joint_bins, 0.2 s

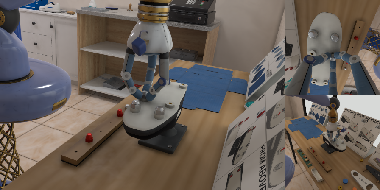R joints -45 45 -72 100 45 71 161, 517 -32 148, -1 0 -100, -93 36 0, 11, tips 0 -13 146, 12 6 146, -11 8 145. Torso joints 494. Base. Camera 703 -518 356, -34 86 -38, 91 40 8

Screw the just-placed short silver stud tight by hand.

128 128 128 128 128 128 128 0 129 119 132 144 129 136 112 138 140 128 128 128 128
